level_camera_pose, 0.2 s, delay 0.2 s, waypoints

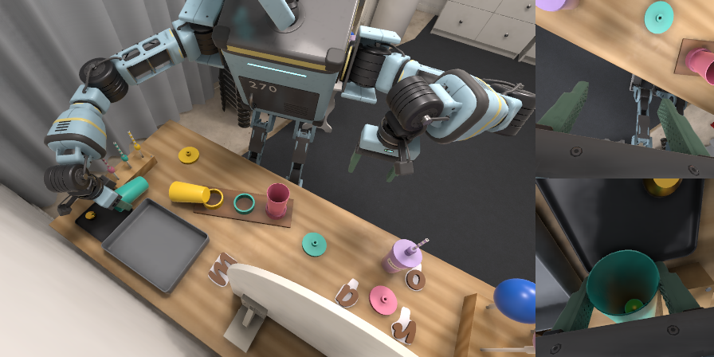R -439 775 405, 13 97 22, -85 0 53, 64. L 267 522 365, 1 100 0, -96 1 28, 80. Base. Camera 814, 3 84 54, 100 -4 0
R390694351513597522415500553064 L567631341501600500404501528080 B500500500

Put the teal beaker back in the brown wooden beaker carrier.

R390686351513597522415499553059 L567630341500600500404500528080
